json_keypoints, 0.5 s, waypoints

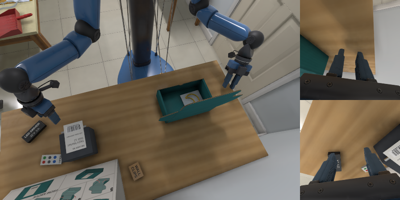R 461 -573 79, 21 -13 -97, 66 75 4, 63. L 532 272 47, 51 -30 -81, 46 89 -4, 28. Base. Camera 720 -248 699, -32 16 -93, 30 95 6
{"right": {"points": [435.5, -556.3, 195.6, 434.0, -603.9, 77.8, 488.6, -541.1, 81.2]}, "left": {"points": [471.5, 307.6, 143.5, 543.3, 293.0, 45.4, 521.4, 250.3, 47.6]}, "base": [0.0, 0.0, 0.000]}

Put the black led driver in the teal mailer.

{"right": {"points": [465.5, -654.6, 184.9, 444.8, -696.9, 66.9, 510.9, -646.1, 66.6]}, "left": {"points": [471.3, 307.9, 143.6, 543.1, 293.2, 45.6, 521.2, 250.5, 47.7]}, "base": [0.3, 0.5, 0.000]}
